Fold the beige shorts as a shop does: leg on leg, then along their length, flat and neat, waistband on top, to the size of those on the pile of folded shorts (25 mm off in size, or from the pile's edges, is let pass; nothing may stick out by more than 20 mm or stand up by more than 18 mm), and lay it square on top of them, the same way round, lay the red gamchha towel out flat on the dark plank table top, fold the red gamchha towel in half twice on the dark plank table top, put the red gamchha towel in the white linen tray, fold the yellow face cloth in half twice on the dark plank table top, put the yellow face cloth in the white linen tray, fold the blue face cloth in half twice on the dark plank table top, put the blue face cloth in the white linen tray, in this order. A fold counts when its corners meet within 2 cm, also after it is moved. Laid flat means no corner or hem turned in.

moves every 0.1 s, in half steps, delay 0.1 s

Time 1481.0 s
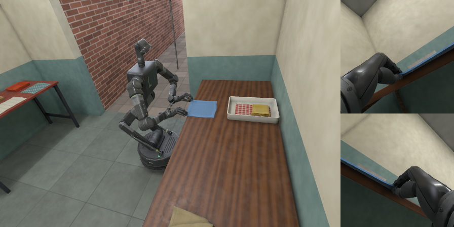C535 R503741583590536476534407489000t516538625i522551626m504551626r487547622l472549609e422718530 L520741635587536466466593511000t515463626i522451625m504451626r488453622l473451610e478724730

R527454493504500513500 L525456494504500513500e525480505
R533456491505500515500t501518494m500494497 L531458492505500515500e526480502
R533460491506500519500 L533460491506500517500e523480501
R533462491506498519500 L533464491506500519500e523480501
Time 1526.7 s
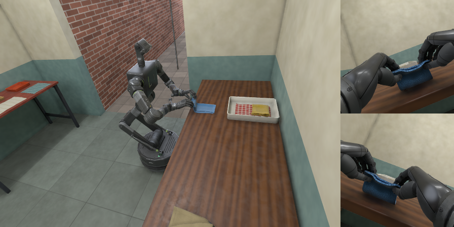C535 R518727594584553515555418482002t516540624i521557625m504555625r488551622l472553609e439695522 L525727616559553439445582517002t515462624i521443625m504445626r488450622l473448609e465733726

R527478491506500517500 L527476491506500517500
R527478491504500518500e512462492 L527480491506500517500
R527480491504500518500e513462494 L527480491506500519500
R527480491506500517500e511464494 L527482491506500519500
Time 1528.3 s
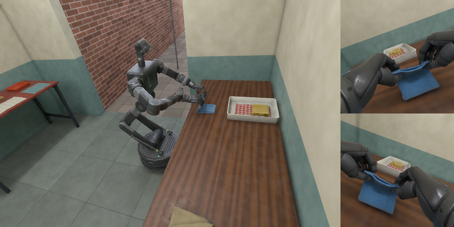C535 R538721587551582525585456472002t515539624i521557624m504555625r488551622l472553609e447673520 L545720610526582450415544528002t515462624i521444625m504445625r488450622l473448609e497715715

R523508493506500517500e518472511 L525508494506500517500
R521510493506500517500e518474511 L523510494506500517500
R521512493506500517500 L523512493506498517500
R521514493506500519500 L521516493506498517500
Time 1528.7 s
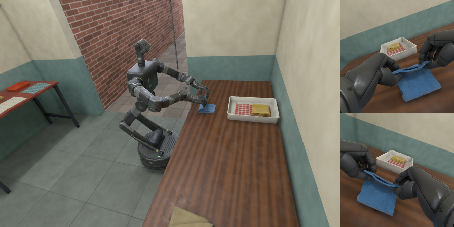C535 R542723586541587529590467471002t515539624i521557624m504555625r488551622l472553609e450668521 L550722608516587453410533529002t515462624i521444625m504445625r488450622l473448609e500712712

R522512491506502517500 L521514493506500517500
R521516493506500517500 L522514495506500517500
R519516494504500518500 L521516493506500517500
R519514494504500518500 L521516493506500517500
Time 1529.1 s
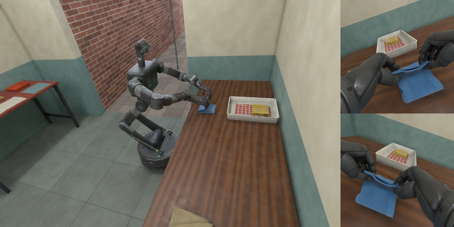C535 R546727584530590532593480470001t515539624i521557624m504555625r488551622l472553609e454665524 L554726607506590457407520530002t515462624i521444625m504445625r488450622l473448609e503709708

R519514494506500517500 L521516493506500517500
R521514493506500517500 L522514495506500517500
R521514493506500517500e528478527 L519514494506500517500
R519514494506500517500e528478529 L519516494506500517500
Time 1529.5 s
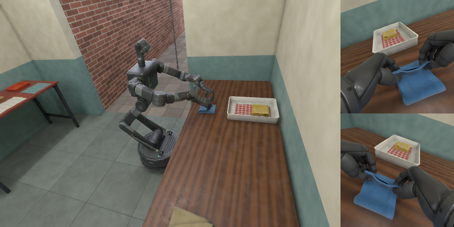C535 R550730583519592535595492469001t515539624i521557624m504555625r488551622l472553609e458662528 L558730605495592460405508531002t515462624i521444625m504445625r488450622l473448609e506707703

R519514494506500517500 L519516494506500517500
R516516493506500517500 L518518496506500517500
R515516495505500515500 L515516495506500517500
R510516497504502513500 L511516496504500513500
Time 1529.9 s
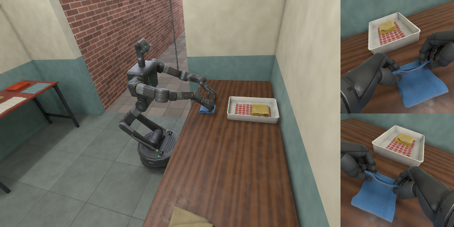C535 R554733582508592539595505470001t515539624i521557624m504555625r488551622l472553609e463659533 L562733604483592464405495531002t515462624i521444625m504446625r488450622l473448609e508704697

R506510498503502510500 L508510498503500510500
R502504499502500506500
hold
hold
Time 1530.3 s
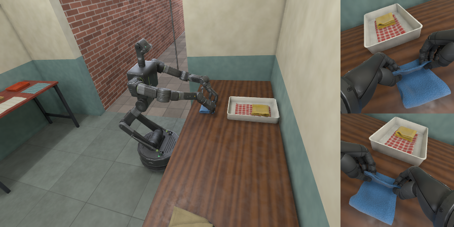C535 R556736581502591541594512469001t515539624i521557624m504555625r488551622l472553609e465661535 L564736603476591466406487531002t515462624i521444625m504446625r488450622l473448609e509703693

R498498501
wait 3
R496498501
hold
R496496501
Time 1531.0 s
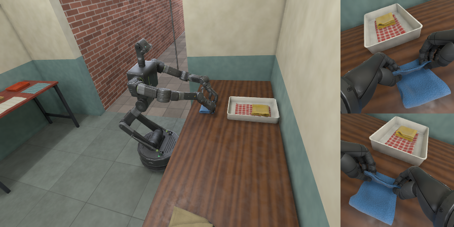C535 R556736581501591541594513469001t515539624i521557624m504555625r488551622l472553609e466661535 L564736604477591466406487531002t515462624i521444625m504446625r488450622l473448609e509703693

Re503496503
hold
hold
hold
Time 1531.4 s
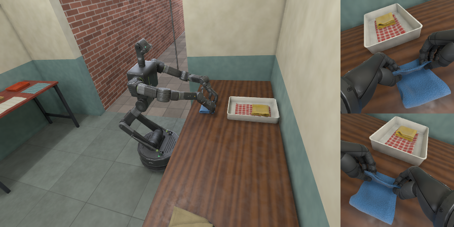C535 R555736581501591541594513469001t515539624i521557624m504555625r488551622l472553609e466660535 L564736603477591466406487531002t515462624i521444625m504446625r488450622l473448609e509703693

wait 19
R500498500i499494499 Lt501489497i500504499m500503499r500498500l499499500
Rt501509497i499496499m500499499r500502500l500502500 L500498500t501496499i500501500m500499500r500495500l499495500
R503498501t500500499i499500500m500502500r500506500l500506500 L504498499500498500500t500502500i500498500m500496500r500492500l500495500
R504498501t500495501i500503501m500505501r500508500l500507500 L506496498t500505500i500496500m500494500r500492500l500492500
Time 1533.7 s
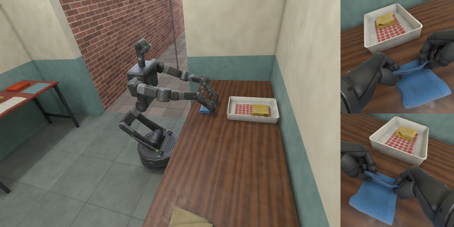C535 R556736581501591541594513469002t515539624i521557625m504555624r488552622l472554609e466660535 L564736603477591466406487531003t515463624i521444625m504444626r488447622l472445609e509703693

R506498498t500495501l500506500 L504496499t500503500i500498500m500497500r500496500l500495500
R506498498t500492500i501506500m500506500r500507500l500507500 L504496499t500506500i500495500m500495500r500494500l500493500
R504498499t500497500i501502500m500502500r500503500l500503500 L506498498t500502500i500497500m500498500r500497500l500496500
R506498498t500495500i500505500m500505500r500505500l500506500 L508496498t500505500i500495500m500495500r500494500l500494500
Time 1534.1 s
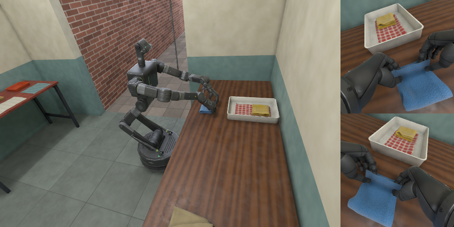C535 R557736581501591541594513469015t515532624i521562625m504561625r488562622l472563609e466661536 L565736603477591466405487530014t515468624i521439625m504438625r488439621l473436609e509702692

R508498498t500498500i500502500m500503500r500503500l500503500 L510498499t500502500i500498500m500498500r500497500l500498500
R510496497t500495500i500505500m500505500r500506500l500506500 L510496497t500505500i500495500m500495500r500495500l500495500
R510496499t500498500i500502500m500502500r500502500l500502500 L510498497t500502500i500498500m500498500r500498500l500498500
R510496497t500495500i500505500m500505500r500505500l500505500 L510498497t500505500i500495500m500495500r500495500l500495500
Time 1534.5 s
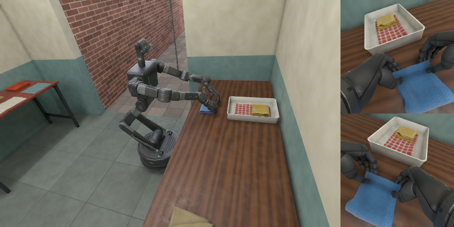C535 R559736580501591541594513469023t515528624i521566626m504566625r487567622l472569609e467662537 L567736602477591466405487530023t515472624i521434625m504434625r488433622l473431609e509701691

R508498498t500498500i500502500m500502500r500501500l501501500 L508498498t500502500i500498500m500498500r500498500l500498500
R506496498t500494500i500505500m500505500r500505500l501505500 L506496498t500506500i500495500m500495500r500495500l500495500
R504494499t500498500i500502500m500502500r500502500l500502500 L504492499t501502500i500498500m500498500r500498500l500498500
R502486499t500494500i500506500m500506500r500506500l500506500 L503486501t501506500i500494500m500494500r500494500l500494500
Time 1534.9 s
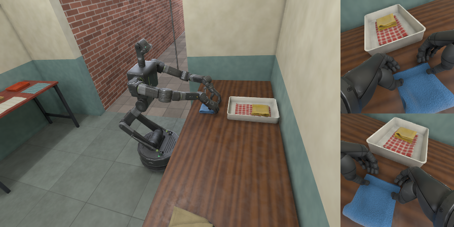C535 R561736580501591541594513470032t515523624i521570626m504571625r487571622l473573610e468663538 L569736602477591466405487530032t515477624i521430625m504429625r487429622l473427609e510700689

R500480500t501498500i500502500m500502500r500502500l500502500 L501476502t500502500i500498500m500498500r500498500l500498500e507484502
R498472501t501494500i500505500m500505500r500505500l500505500 L498470501t500506500i500495500m500495500r500495500l500495500
R496468501t500498500i500502500m500502500r500502500l500502500 L497468503t500502500i500498500m500498500r500498500l500498500
R494464502t500495500i500505500m500505500r500505500l500505500 L492466502t500505500i500495500m500495500r500495500l500495500
